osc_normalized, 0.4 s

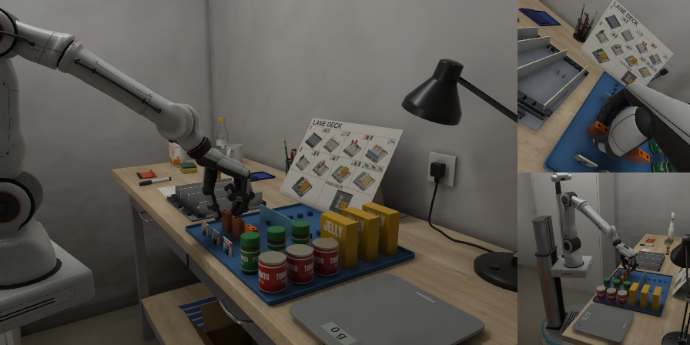R 529 -193 59, -1 0 -100, 97 -26 -1, 31, tips 22 41 176, 33 93 178, 8 93 178, -14 57 94, -30 55 84. Base. Camera -159 -1023 423, 68 70 -23, 71 -70 -2

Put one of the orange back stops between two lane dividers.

[-0.002, -0.003, -0.004, 0.000, 0.000, 0.000, 0.68, 0.000, 0.020, 0.006, 0.000, -0.037, 0.000, 0.000, -0.038, 0.000, 0.000, 0.000, 0.000, 0.000, 0.000, 0.000, 0.000, 0.000, 0.000]
